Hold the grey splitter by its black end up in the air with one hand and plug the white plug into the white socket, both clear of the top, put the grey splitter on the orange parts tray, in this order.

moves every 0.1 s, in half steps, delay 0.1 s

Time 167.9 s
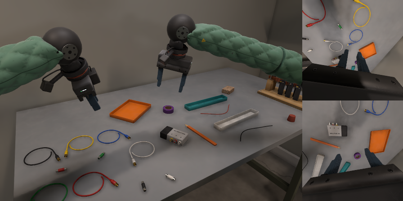C526 R515574429490598515404487525072e641557415 L456574396516592536458473587026e359555290

R490534486487450478500e465476513 L539526476480442486500
R491540484485450477500 L541532477481440488500
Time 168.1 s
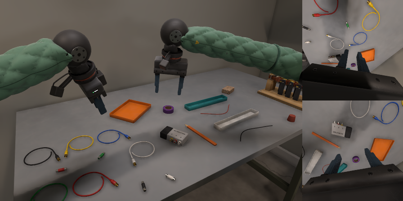C526 R513578427496599510400496507072e639553416 L460577394514594532440483578026e361555294

R493536485484448481500 L543532478482438491500
R494538483483448483500 L541536477484438492500
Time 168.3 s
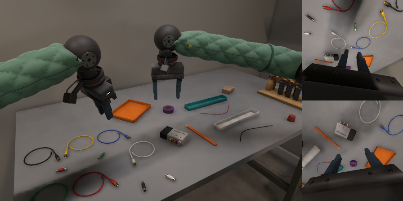C526 R512582426504600504401504488072e635551417 L464580391511595528423490563026e363556298

R497538484482450485500 L543538476488436493500
R497540484480448486500 L544542474491434495500
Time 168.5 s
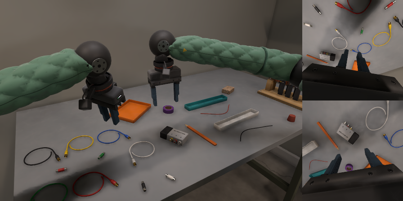C526 R512587424510600499405509469072e631553418 L468585389508597525410496544026e365557302

R497540484477448487500e473420505 L546546475495434496500e523518541
R499540485476448489500e469390503 L545546476497434497500
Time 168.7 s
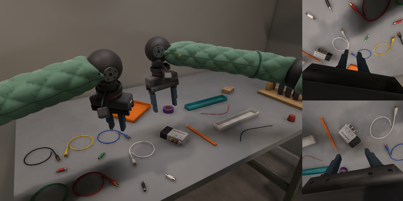C526 R511592423515599493414510450072e628555419 L473590386503597524402498520026e367559306

R500534487476448491500e466438504 L544544474499438497500
R500534487477456493500e467510507 L536542477501446498500
